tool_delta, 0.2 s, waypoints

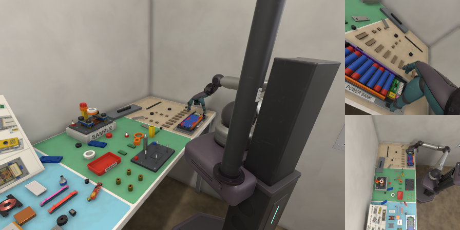R 185 430 1065, 3 100 -1, -88 3 48, 96, tips 15 -11 123, 23 105 125, 5 99 125, -10 40 66, -21 39 60. Base. Camera 487, 3 41 91, 100 -6 0

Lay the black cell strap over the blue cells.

R500500500t500499500i500502500m501507500l500500500 B500500500
